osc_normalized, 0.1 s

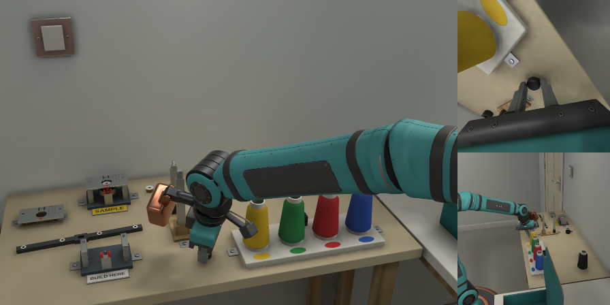R 599 122 21, 30 -8 -95, -63 73 -26, 28. Camera -184 581 734, 74 -48 -47, -54 -84 1

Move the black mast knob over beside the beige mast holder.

[0.000, -0.004, 0.000, 0.000, 0.000, 0.000, 0.31]
